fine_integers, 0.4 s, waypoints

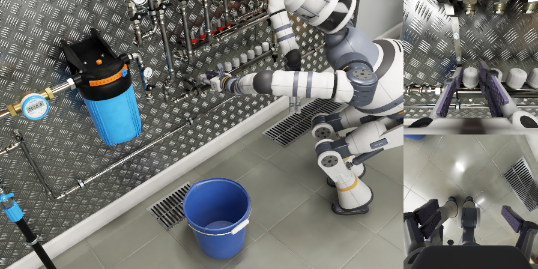R 261 -96 486, -6 0 -100, 0 -100 0, 120. L 651 -178 593, 70 -69 -17, -70 -71 0, 33. Camera 392 1298 1498, 16 -75 -64, -99 -11 -12
26150,-9574,48609,31363,-4,-955,11997,65147,-17840,59332,19351,-7948,16270,3347

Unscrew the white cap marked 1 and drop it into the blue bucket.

26147,-9565,48610,31361,0,-952,12000,65672,-18067,59331,19323,-7997,16236,3311
